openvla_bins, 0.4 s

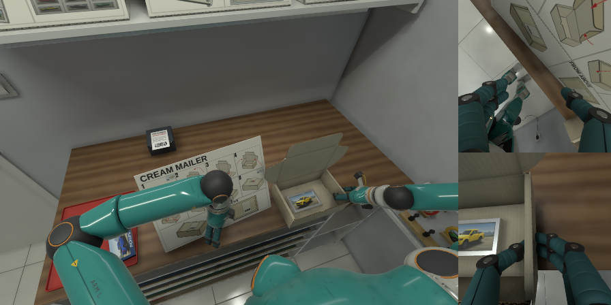R 437 165 824, -24 15 96, 94 -20 26, 3, tips 0 -13 143, 12 7 145, -12 7 145. L -25 226 636, 1 65 76, 37 -71 60, 85, tips 0 52 146, 12 -51 147, -12 -50 147. Base. Camera 1605, 1 -65 -76

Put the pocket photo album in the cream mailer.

128 128 128 128 128 128 0 128 128 128 128 128 128 128 128 128 44 149 112 129 155 160 173 128 128 128 128 128 128 128 128 128 128 128 128
